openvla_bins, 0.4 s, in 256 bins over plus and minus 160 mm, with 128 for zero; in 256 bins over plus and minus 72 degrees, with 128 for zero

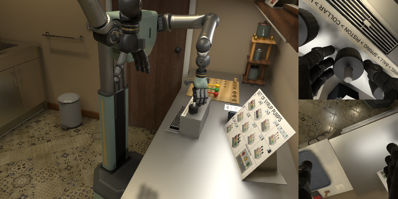R -68 -95 875, -3 89 45, 58 -35 74, 126, tips 0 -75 145, 23 74 147, 0 74 147, -23 74 147. L 276 3 1379, -4 89 45, -23 -44 87, 50, tips 0 35 145, 23 -32 147, 0 -33 147, -23 -32 146. Base. Camera 1626, 3 -90 -44

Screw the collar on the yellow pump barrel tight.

128 128 128 128 128 128 255 128 128 128 128 128 128 128 128 128 128 128 128 129 128 128 126 180 154 67 128 123 126 128 128 127 128 128 127 128 127 127 128 128 128
